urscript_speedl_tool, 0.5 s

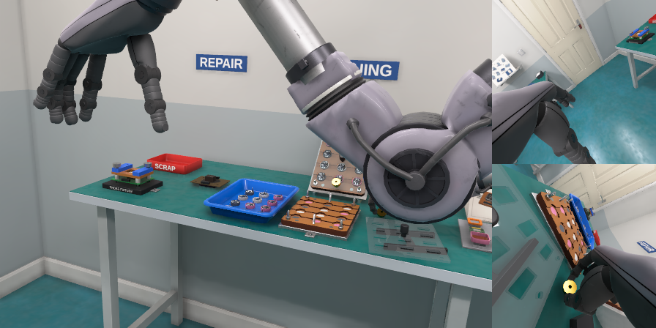R 384 392 1063, 7 87 49, -95 -10 30, 9, tips 14 29 124, 22 62 125, 5 44 64, -12 42 56, -28 39 52. L -145 73 475, 0 100 0, 91 0 -41, 96, tips 15 12 123, 26 -105 124, 5 -106 125, -16 -106 122, -40 -102 103. Base. Camera 421, 1 25 97, 100 -4 0

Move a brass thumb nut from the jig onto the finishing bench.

speedl(in_tool([-0.004, 0.001, 0.001, 0.14, 0.71, 0.01]), a=5) # right
rq_move(255) # right
set_thumb([0.000, 0.000, 0.000]) # right
set_index([0.000, 0.000, 0.000]) # right
set_middle([0.000, 0.002, -0.001]) # right
set_ring([0.000, 0.003, -0.003]) # right
set_little([0.000, 0.002, -0.001]) # right
speedl(in_tool([0.000, 0.000, 0.000, 0.00, 0.00, 0.00]), a=5) # left
rq_move(0) # left
set_thumb([0.000, 0.000, 0.000]) # left
set_index([0.000, 0.000, 0.000]) # left
set_middle([0.000, 0.000, 0.000]) # left
set_ring([0.000, 0.000, 0.000]) # left
set_little([0.000, 0.000, 0.000]) # left
set_base([0.000, 0.000, 0.000])
